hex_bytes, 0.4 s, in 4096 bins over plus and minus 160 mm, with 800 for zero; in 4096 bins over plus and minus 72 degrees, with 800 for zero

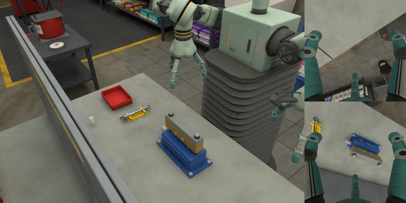R 85 485 800, 0 100 0, 47 0 -88, 142, tips 0 -82 147, 71 41 147, -71 41 147. L 347 464 436, 0 100 0, -47 0 88, 142, tips 0 82 147, 71 -41 147, -71 -41 147. Base. Camera 777, -4 60 80, 100 7 0

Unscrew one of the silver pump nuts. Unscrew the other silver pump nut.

7FA80380180080080000080080080080080080080080080080A7FB806800800800000800800800800800800800800800B1F8ED889
